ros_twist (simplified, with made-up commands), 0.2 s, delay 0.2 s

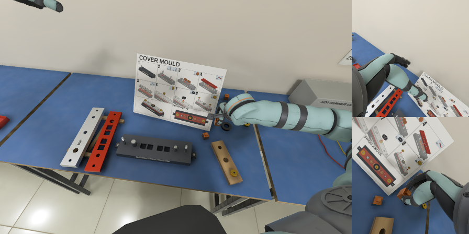R 434 -308 111, 3 3 -100, 90 -43 2, 18, tips 13 23 104, 20 53 105, 5 53 105. L 461 97 511, 41 -75 -52, -86 -51 7, 81, tips 13 10 103, 18 -89 104, 3 -89 105. Base. Head -16 45. Camera 126 -23 580, 60 -19 -77, -27 -96 3

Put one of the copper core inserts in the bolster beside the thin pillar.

right_twist: {linear: {x: 0.015, y: 0.229, z: -0.031}, angular: {x: 0.00, y: 0.00, z: 0.11}}
right_gripper: {position: 0.003}
right_thumb: {thumb_x: 0.000, thumb_y: 0.000, thumb_z: 0.000}
right_index: {index_x: 0.000, index_y: 0.000, index_z: 0.000}
right_middle: {middle_x: 0.000, middle_y: 0.000, middle_z: 0.000}
left_twist: {linear: {x: 0.000, y: 0.000, z: 0.000}, angular: {x: 0.00, y: 0.00, z: 0.00}}
left_gripper: {position: 0.081}
left_thumb: {thumb_x: 0.000, thumb_y: 0.000, thumb_z: 0.000}
left_index: {index_x: 0.000, index_y: 0.000, index_z: 0.000}
left_middle: {middle_x: 0.000, middle_y: 0.000, middle_z: 0.000}
cmd_vel: {linear: {x: 0.000, y: 0.000}, angular: {z: 0.00}}
head: {pan: 0.00, tilt: 0.00}
